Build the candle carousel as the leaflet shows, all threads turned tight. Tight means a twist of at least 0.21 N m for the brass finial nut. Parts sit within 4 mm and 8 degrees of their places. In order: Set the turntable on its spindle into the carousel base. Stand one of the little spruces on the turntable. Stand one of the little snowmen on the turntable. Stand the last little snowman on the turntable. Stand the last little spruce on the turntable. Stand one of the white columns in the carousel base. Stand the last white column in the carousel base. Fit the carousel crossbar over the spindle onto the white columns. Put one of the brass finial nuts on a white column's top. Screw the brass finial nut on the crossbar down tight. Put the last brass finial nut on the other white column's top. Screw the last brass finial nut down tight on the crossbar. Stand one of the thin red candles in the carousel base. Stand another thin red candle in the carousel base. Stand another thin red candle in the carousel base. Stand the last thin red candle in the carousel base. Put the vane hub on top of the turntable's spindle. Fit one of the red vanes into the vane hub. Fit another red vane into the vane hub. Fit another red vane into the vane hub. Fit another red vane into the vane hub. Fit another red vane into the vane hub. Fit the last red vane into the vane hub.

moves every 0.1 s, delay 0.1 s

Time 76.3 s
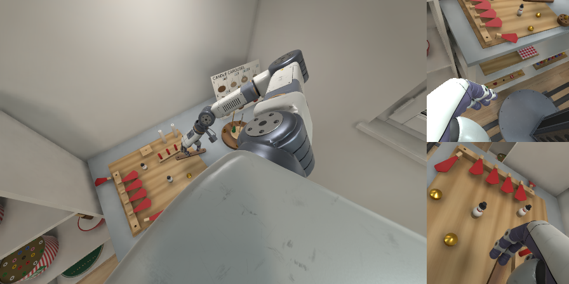C555 R471658344504600501407504464036t515521625i524573625m507572626r490540566l479539560e558561360 L434630174568574501541463417096t515512623i521394624m504394625r487393622l472396602e480589111 E442555

R474509476500516501500e486525501
R470509474500517502500e486536497
R468510473500518502500e486543493
R464508471501518502500e480548490
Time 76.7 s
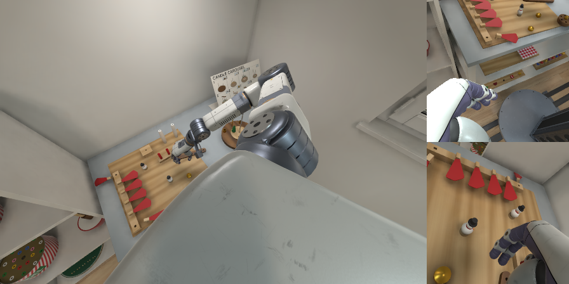C555 R460662333502600499401502486036t515521625i524573625m507572626r490540566l479539560e552571360 L434629174568574501541463417096t515512623i521394624m504394625r487393622l472396602e480589111 E442555

R459508465501518501500
R461506466501515501500
R470504474501510501500
R482502485501506501500
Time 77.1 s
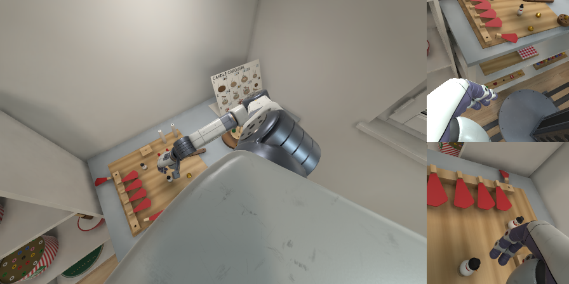C555 R445665320501600500400501509036t515521625i524573625m507572626r490540566l479539560e542591355 L434630174568574501541463417096t515512623i521394624m504394625r487393622l472396602e480589111 E442555

R493500494
R499500499
hold
hold
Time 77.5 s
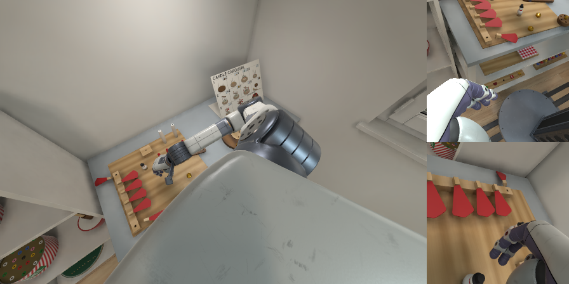C555 R441665318500600500401500513036t515521625i524573625m507572626r490540566l479539560e537597353 L434630174568574501541463417096t515512623i521394624m504394625r487393622l472396602e480589111 E442555

R500509499
R500518499
R501525499499499500500
R501526500
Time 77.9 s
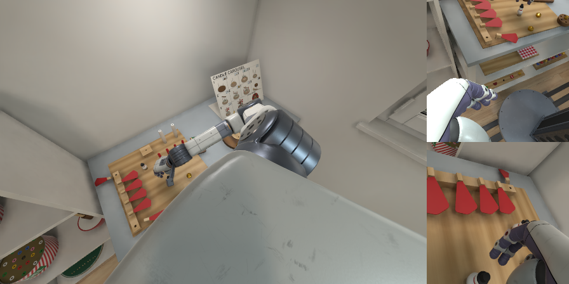C555 R441671317500600500401500512036t515521625i524573625m507572626r490540566l479539560e537599351 L434630174568574501541463417096t515512623i521394624m504394625r487393622l472396602e480589111 E442555

R501526501
R500524500
R500519500
R500514500
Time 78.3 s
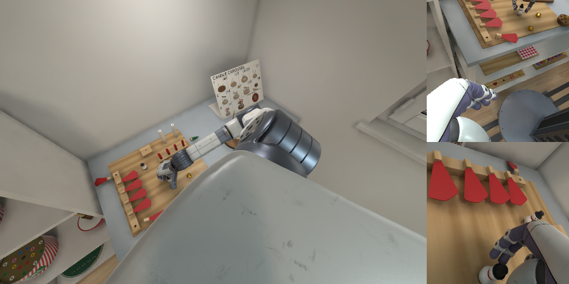C555 R442681317500600499401500512036t515521625i524573625m507572626r490540566l479539560e537603348 L434630174568574501541463417096t515512623i521394624m504394625r487393622l472396602e480589111 E442555

hold
R500502500
hold
R500500500t500507500i500495500m500494500
hold
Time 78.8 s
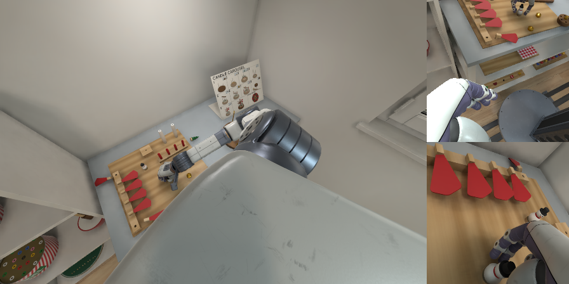C555 R442683317500600499401500512036t515521625i524573625m507572626r490540566l479539560e537604347 L434630174568574501541463417096t515512623i521394624m504394625r487393622l472396602e480589111 E442555

Rt500507499i500495500m500494499
Rt500506499i500495500m500494499
Rt500505500i500495500m500494500
Rt500499500i500495500m500499500
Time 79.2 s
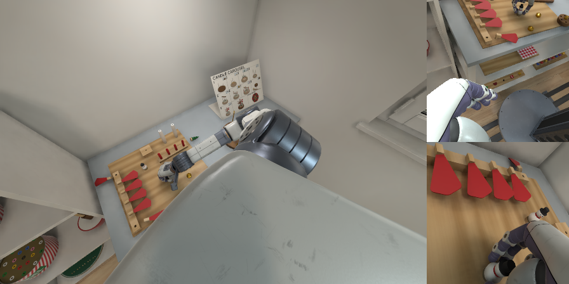C555 R442683317500600499401500512022t515529624i524566625m507565625r490540566l479539560e537604347 L434630174568574501541463417096t515512623i521394624m504394625r487393622l472396602e480589111 E442555

Rt500498500i500495500
Rt500504499i500499500m500497499
Rt501509498i499499499m500495498r500500498l500500498
Rt501508498m500496499r500500497
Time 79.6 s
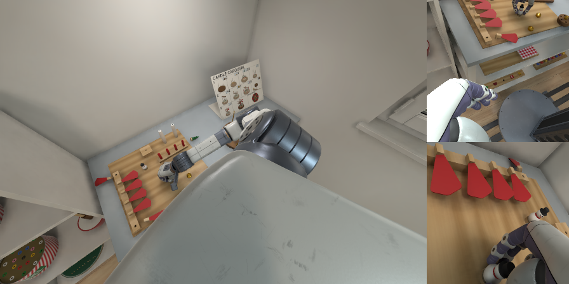C555 R442683317500600499401500512021t515528625i524563626m507564626r490540566l479539560e537604347 L434630174568574501541463417096t515512623i521394624m504394625r487393622l472396602e480589111 E442555

Rt501506499l501500497
Rr500500497
Rt500505499l501501498
Rr500501498l500501498
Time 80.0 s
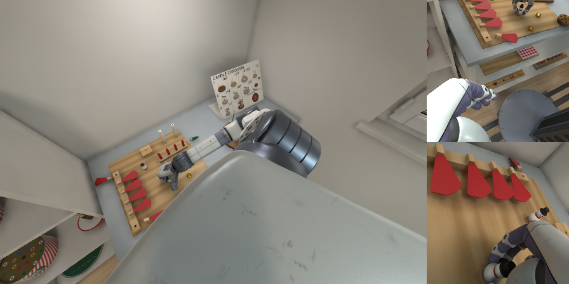C555 R442683317500600499401500512020t515529624i524564625m507564626r490540562l479539557e537604347 L434630174568574501541463417096t515512623i521394624m504394625r487393622l472396602e480589111 E442555

hold
R500498500
R501490501500501500500e499494505
R503481503500502500500t500506499r500500499
R513476510500507500500
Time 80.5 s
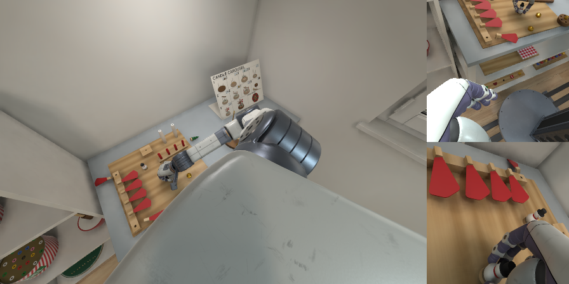C555 R442680318500600500401500513020t515529624i524564625m507564626r490541561l479540555e537603348 L434630174568574501541463417096t515512623i521394624m504394625r487393622l472396602e480589111 E442555

R524474517500513500500m499496499l500500499
R538473526500522500500
R545472532500530500500t500507498i500497499
R548473534500536500500r500501499
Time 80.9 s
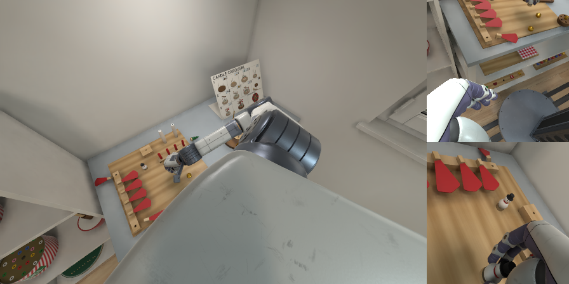C555 R454669326500600499406500535020t515529625i524564625m506563626r490541560l478540554e546596351 L434630174568574501541463417096t515512623i521394624m504394625r487393622l472396602e480589111 E442555

R546475533500538500500t499507498e527471504
R544478532501540499500e520474504
R542480530501540499500e515477503
R541482529500540500500e512478503
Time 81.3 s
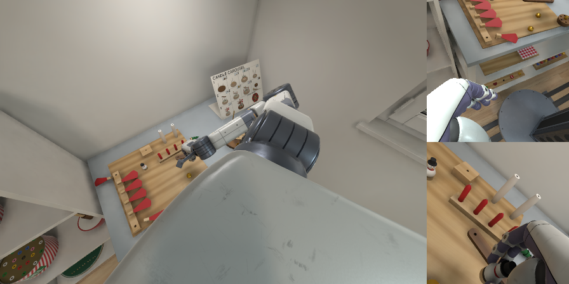C555 R472659339499600500438499579019t514529624i524564625m506564626r490542559l478540554e559584353 L434630174568574501541463417096t515512623i521394624m504394625r487393622l472396602e480589111 E442555

R540483529500540500500
R539484528500540499500
R539485528500540499500
R539485528501541499500
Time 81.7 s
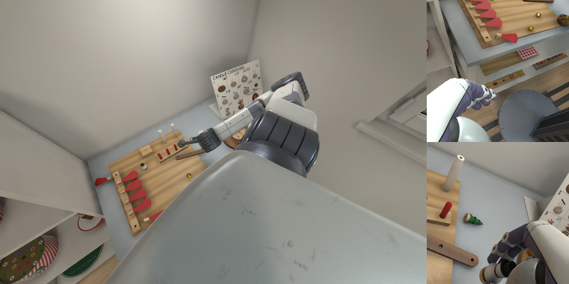C555 R491651352499600501498499600019t514529624i524564625m506564626r490542559l478540554e564572355 L434630174568574501541463417096t515512623i521394624m504394625r487393622l472396602e480589111 E442555

R540485528500540499500t501506499m500495498
R542484530500540499500
R543484531500540499500
R545485533500540499500
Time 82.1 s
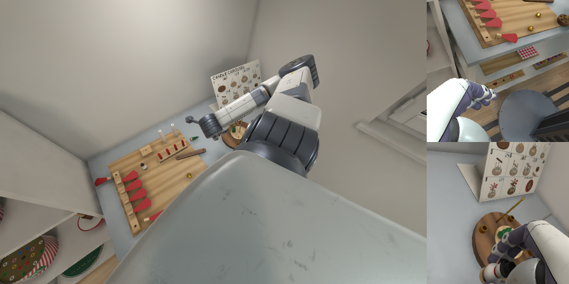C555 R505645363500600501546499589019t515529624i524564625m506563625r490542559l478540554e566563356 L434630174568574501541463417096t515512623i521394624m504394625r487393622l472396602e480589111 E442555

R547485534500540499500
R550484536500538499500
R551485536500534499500
R545490533500526499500
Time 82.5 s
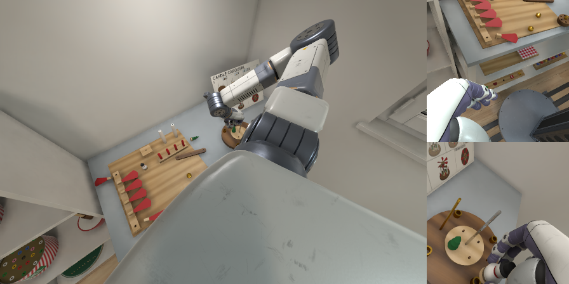C555 R525639377501600501585498552019t515529625i524564625m506563625r490542559l478540554e567543356 L434630174568574501541463417096t515512623i521394624m504394625r487393622l472396602e480589111 E442555

R537497527500518500500
R524510516499510500500
R513522509500505499500
R504532503500502499500
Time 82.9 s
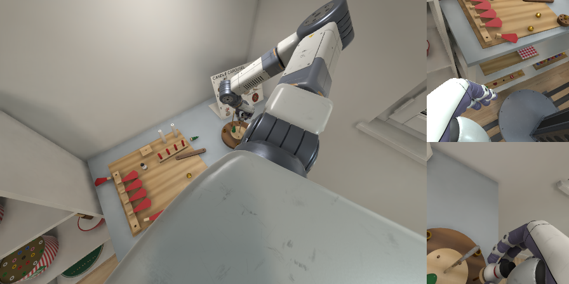C555 R538640387501600500595499530019t515529625i524564625m506563625r490542559l478540554e567534354 L434630174568574501541463417096t515512623i521394624m504394625r487393622l472396602e480589112 E442555

R501536501
R500537500
R500537499
R499537499
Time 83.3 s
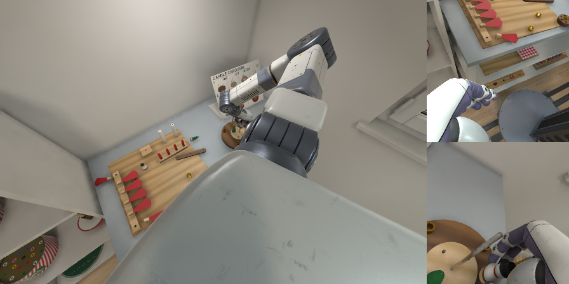C555 R539656387502600500596498529019t515529625i524564625m506563625r490542559l478540554e567551356 L434630174568574501541463417096t515512623i521394624m504394625r487393622l472396602e480589111 E442555

R500537500
R500532500
R500525500t499506498i499498500
R500514500
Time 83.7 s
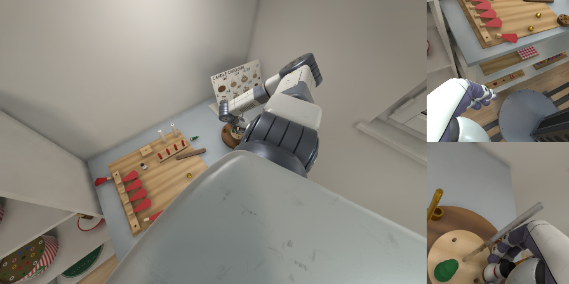C555 R539669387502600500596498529019t515529625i524564625m506563625r490542559l478540554e566562355 L434630174568574501541463417096t515512623i521394624m504394625r487393622l472396602e480589111 E442555

hold
hold
hold
R499503499502500505500
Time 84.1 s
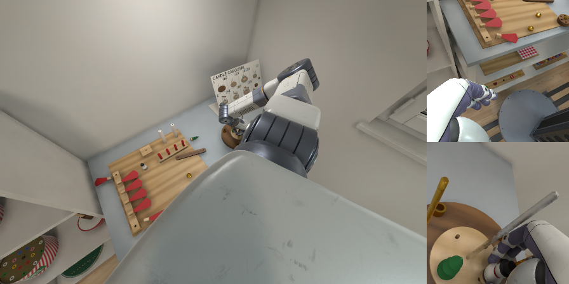C555 R539671387502600501596498529019t514529624i523564625m506563625r490542559l478540554e566565355 L434630174568574501541463417096t515512623i521394624m504394625r487393622l472396602e480589111 E442555

R499506499504500509500
R499507500503500507500
R500506501502500503500
R500507500
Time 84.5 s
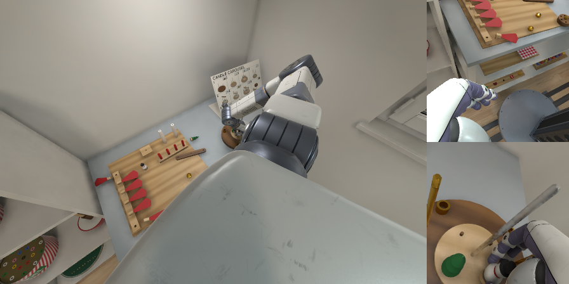C555 R538673387494600504595505529019t514529624i523564625m506563625r490542559l478540554e567563355 L434630174568574501541463417096t515512623i521394624m504394625r487393622l472396602e480589111 E442555

R500507500
R500507500
R500507500
R500505500
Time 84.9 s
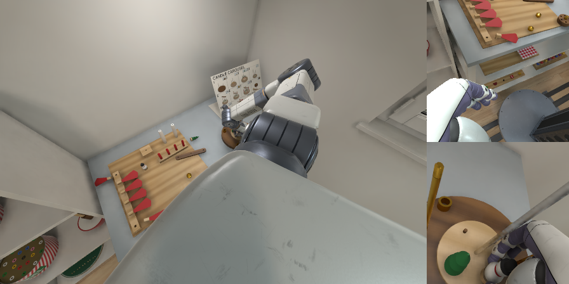C555 R538676387493600505595505530018t514530624i523564625m506562625r490542559l478540554e567565355 L434630174568574501541463417096t515512623i521394624m504394625r487393622l472396602e480589111 E442555

hold
hold
hold
R500497500
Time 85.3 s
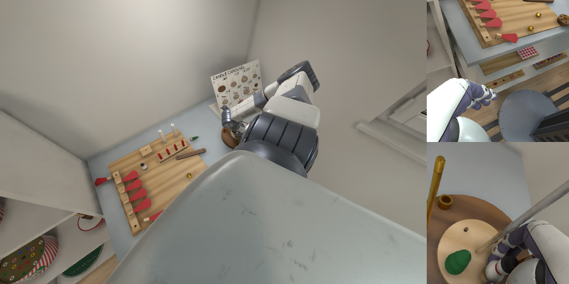C555 R538677387493600505595505530017t514530624i523564625m506561625r490542559l478540554e567567355 L434630174568574501541463417096t515512623i521394624m504394625r487393622l472396602e480589111 E442555

R500494500
hold
hold
hold
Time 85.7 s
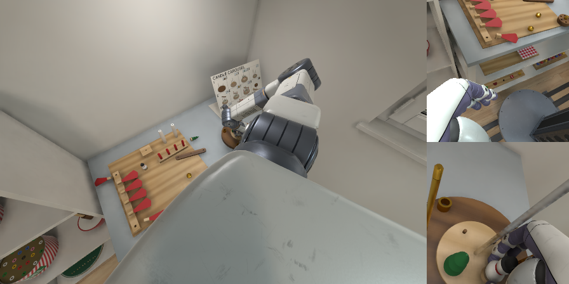C555 R538675387493600505595505530017t514530624i523564625m506561625r490542559l478540554e567565355 L434630174568574501541463417096t515512623i521394624m504394625r487393622l472396602e480589111 E442555

R500500499500500496500
R500501498501500492500t501505499i500497499m500499499
R499501498501501490500
R500501499501501490500
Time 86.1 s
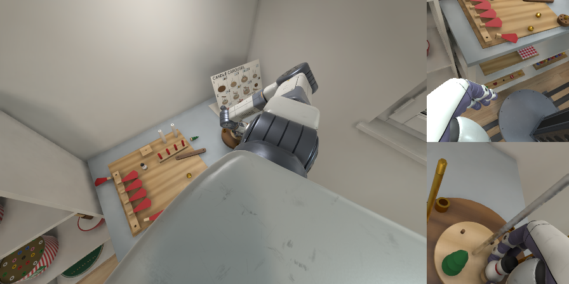C555 R539676387500600506596498529017t514530624i524563625m506561624r490542559l478540554e566568355 L434630174568574501541463417096t515512623i521394624m504394625r487393622l472396602e480589111 E442555

R500501499
R500503499
R500503500
R500503500
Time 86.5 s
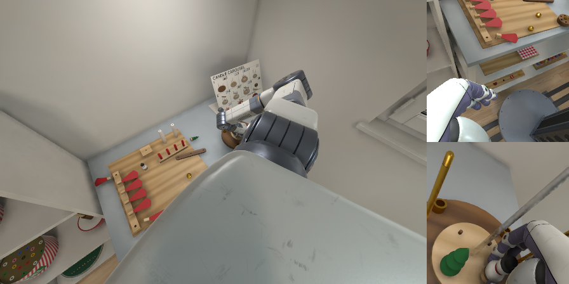C555 R539676386508600506595491529017t514530624i524563625m506561624r490542559l478540554e565574354 L434630174568574501541463417096t515512623i521394624m504394625r487393622l472396602e480589111 E442555

R500505500
R500506500
R500505500
hold
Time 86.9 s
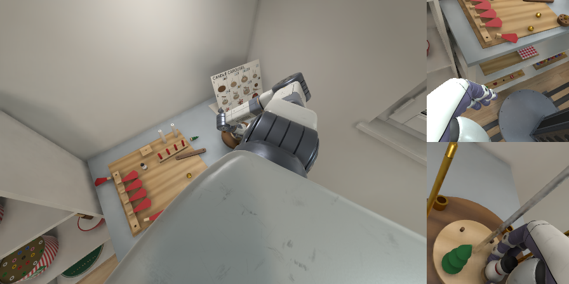C555 R539678386507600506595491529017t514530624i524563625m506561624r490542559l478540554e565575353 L434630174568574501541463417096t515512623i521394624m504394625r487393622l472396602e480589111 E442555

Rt502505500
hold
hold
Rt501502499i500498500m500499500
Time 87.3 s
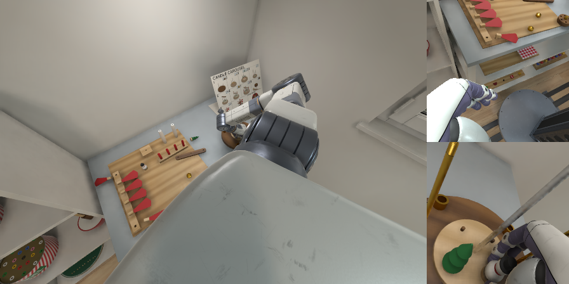C555 R539679386507600506595491529017t514530625i524564625m506561624r490542559l478540554e564575353 L434630174568574501541463417096t515512623i521394624m504394625r487393622l472396602e480589111 E442555

Rt499500499i500499500m500500501
Rt499498499i500502500m500502500
Rt499496500i500504500m500505500
Rt500495500i500505500
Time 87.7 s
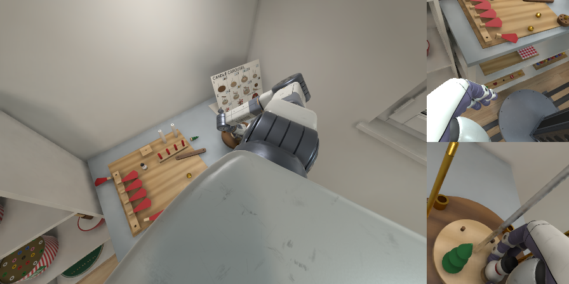C555 R539679386507600506595491529019t514529624i524565625m506562625r490542559l478540554e564575353 L434630174568574501541463417096t515512623i521394624m504394625r487393622l472396602e480589111 E442555

Rm500505500r500500501l500500501
Rt501498500m500504500r500500502l500500502
Rt501499500i500501500r500500503l500500503
R500494500r499500503
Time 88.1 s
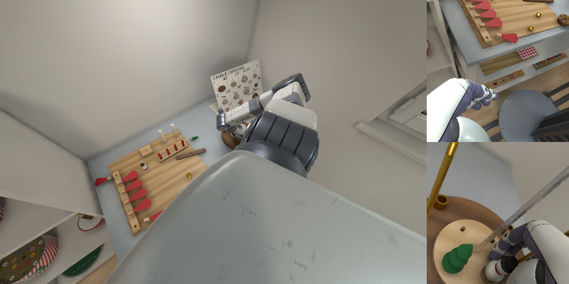C555 R539679386507600506595491529029t514525624i524569625m506568625r490542561l478540555e564575353 L434630174568574501541463417096t515512623i521394624m504394625r487393622l472396602e480589111 E442555

R500483500m500501501
R500471500r500500502l500500502
R500464500
R500462500r500500502
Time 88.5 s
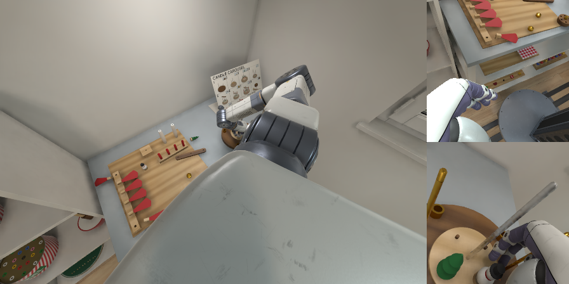C555 R539670386507600507595491529030t514524624i524569625m506570626r490542564l478540558e565570354 L434630174568574501541463417096t515512623i521394624m504394625r487393622l472396602e480589111 E442555

R500461500r500499501l501499501
R500461500r500499501
R500461500r500499501
R500462500t501497501i500503500m500503500
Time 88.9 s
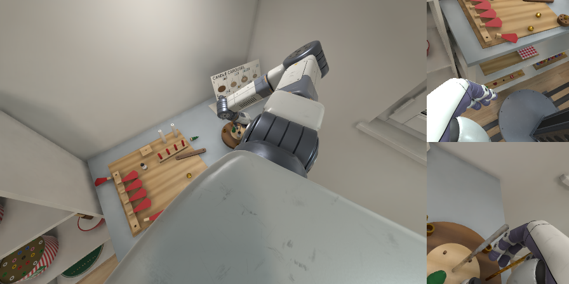C555 R539652386507600507595491529030t514524624i524569625m506570626r490541565l479539559e567550356 L434630174568574501541463417096t515512623i521394624m504394625r487393622l472396602e480589111 E442555

R500462500
R496468496500499500500t500497500
R488477487500496500500
R476488475500492501500
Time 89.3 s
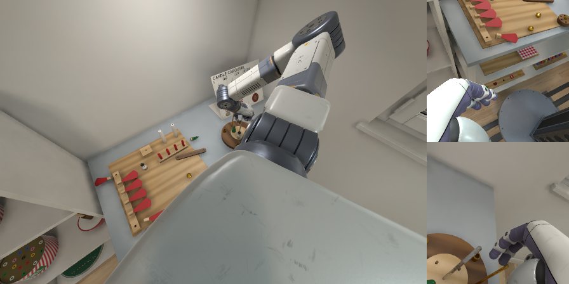C555 R538640385507600507595491530036t515521625i524572626m506573626r490541566l479539559e567539355 L434630174568574501541463417096t515512623i521394624m504394625r487393622l472396602e480589111 E442555

R463495465500488501500
R453501458500483502500
R447505457500479503500
R444507459500476504500
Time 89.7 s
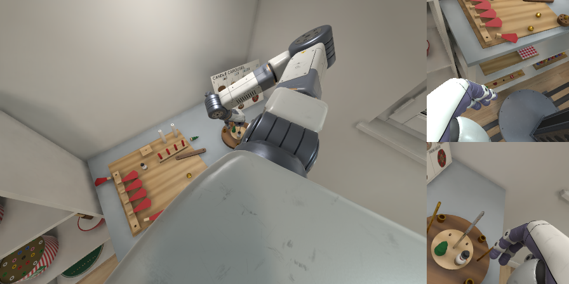C555 R519638368503600508586493551037t515521624i524572626m506573626r490541566l479539559e566552356 L434630174568574501541463417096t515512623i521394624m504394625r487393622l472396602e480589111 E442555

R442509461500474505500e486570498
R440510464500471505500
R439510467499469505500
R437511469498468504500
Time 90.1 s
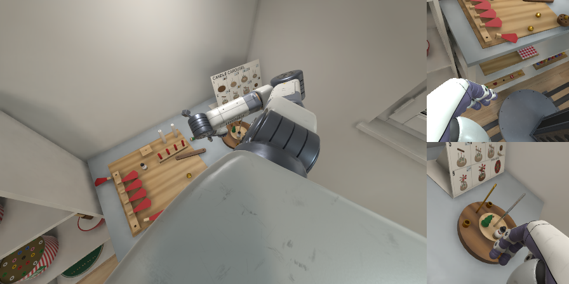C555 R498641355495600507563498577037t515521624i524572626m506573626r490541566l479539559e561573356 L434630174568574501541463417096t515512623i521394624m504394625r487393622l472396602e480589111 E442555

R437512473498468504500
R436512476498467505500e468530496
R435513479497467505500e469522498
R434514482496467504500e468518498
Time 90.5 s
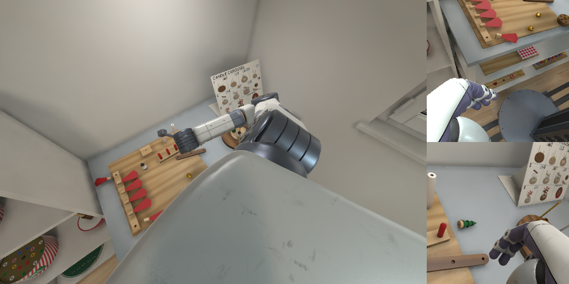C555 R471646343487599500522503598037t515521624i524572626m506573626r490541566l479539559e549592353 L434630174568574501541463417096t515512623i521394624m504394625r487393622l472396602e480589111 E442555

R433515484496468503500e467516498
R432515487496469503500
R433516490496471503500
R432517493495472502500
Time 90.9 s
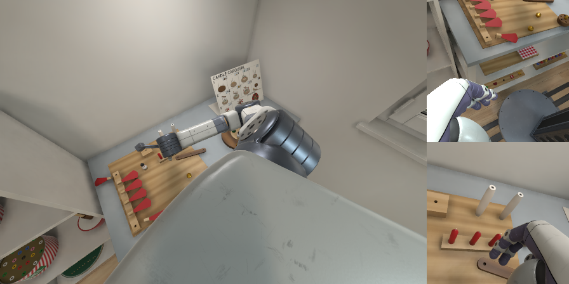C555 R443652337486598488477508597037t515521624i524572626m506573626r490541566l479539559e534599352 L434630174568574501541463417096t515512623i521394624m504394625r487393622l472396602e480589111 E442555

R432518497496475501500
R433519500496479501500e454505493
R438520503497483501500e455503492
R450519505498487501500e462502491
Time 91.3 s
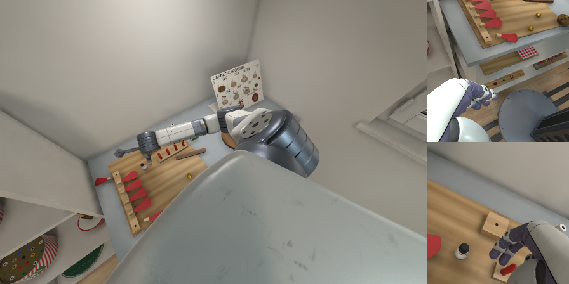C555 R416659334491597479446513583037t515521624i524572626m506573626r490541566l479539559e516603349 L434630174568574501541463417096t515512623i521394624m504394625r487393622l472396602e480589111 E442555

R465518505498492501500
R481513504498496501500
hold
R500502502
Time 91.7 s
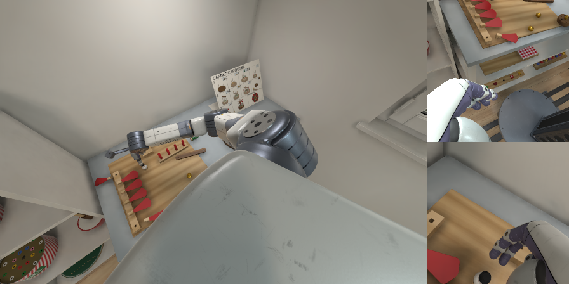C555 R403665335493597476436514576037t515521624i524572626m506573626r490541566l479539559e504604345 L434630174568574501541463417096t515512623i521394624m504394625r487393622l472396602e480589111 E442555

hold
hold
hold
hold
R500509501501500500500
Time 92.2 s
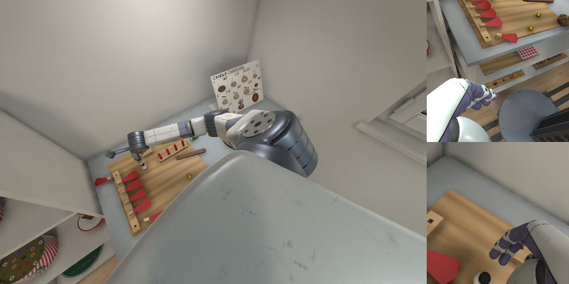C555 R403665336492597476437514576037t515521624i524572626m506573626r490541566l479539559e504604345 L434630174568574501541463417096t515512623i521394624m504394625r487393622l472396602e480589111 E442555

R500519501502500500500
R500526500503500500500
R500527499
R500526500
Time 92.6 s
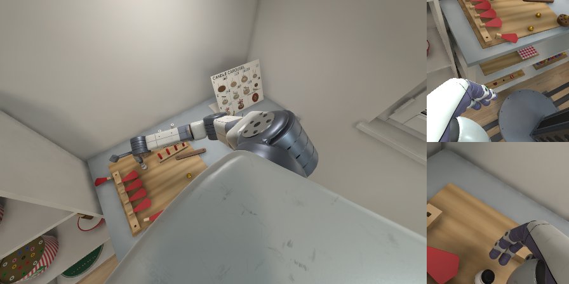C555 R403673336493597479437512576037t515521624i524572626m506573626r490541566l479539559e503606343 L434630174568574501541463417096t515512623i521394624m504394625r487393622l472396602e480589111 E442555

R500524500
R501519500
R501514500
R500508500e497500499
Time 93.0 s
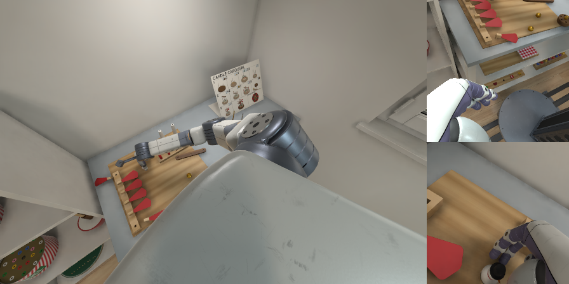C555 R403682336492598479437512576037t515521624i524572626m506573626r490541566l479539559e502610340 L434630174568574501541463417096t515512623i521394624m504394625r487393622l472396602e480589111 E442555

hold
hold
Rt500505500i500494500m500494500
hold
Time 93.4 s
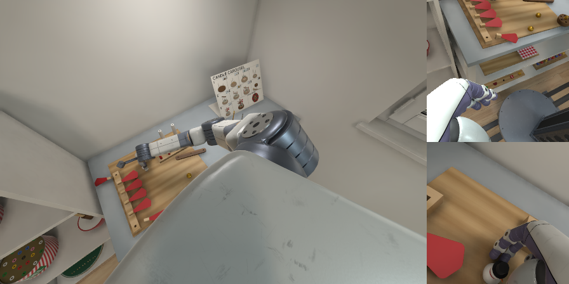C555 R403683336492598479437511577037t515521624i524572626m506573626r490541566l479539559e502610339 L434630174568574501541463417096t515512623i521394624m504394625r487393622l472396602e480589111 E442555

Rt500505500i500494500m500494500
Rt500504500i500494500m500494500
Rt500504500i500494500m500494500
Rt500504500i500494500m500494500
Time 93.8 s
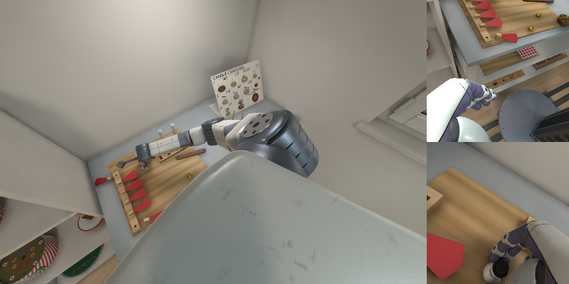C555 R403683336492598479437511577023t515526624i524564626m506565626r490541566l479539559e502610339 L434630174568574501541463417096t515512623i521394624m504394625r487393622l472396602e480589111 E442555

Rt500499500i499499499m500494499
Rt500501499i499497499m500499499
Rt501507499i499496499m500498499r500500499l500500499
Rt501509498r500500497l500500497
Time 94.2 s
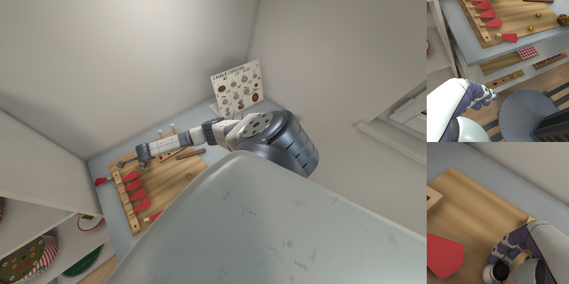C555 R403683336492598479437511577021t515525624i524562625m506561625r490541566l479539559e502610339 L434630174568574501541463417096t515512623i521394624m504394625r487393622l472396602e480589111 E442555

hold
Rr500500497
Rt500506499i499495499m500497499r500500497l501501498
Rl501501498
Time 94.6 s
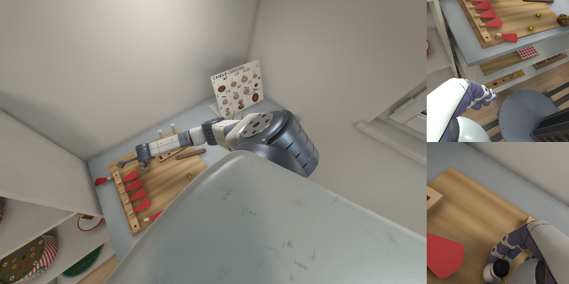C555 R403683336492598479437511577019t515528624i524563626m506561626r490540562l478539556e502610339 L434630174568574501541463417096t515512623i521394624m504394625r487393622l472396602e480589111 E442555

hold
Rr500501498l500501498
R500493500
R500482501501501500500
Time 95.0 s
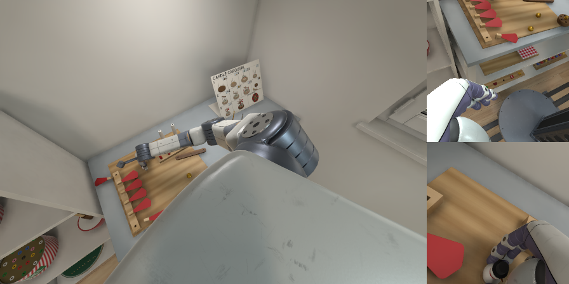C555 R403683336492598479437511577019t515527624i524562626m506561626r490541560l479541554e502610339 L434630174568574501541463417096t515512623i521394624m504394625r487393622l472396602e480589111 E442555

R502468507501502500500
R506457517500503500500
R513453531500505500500
R519456543500506500500e521475526
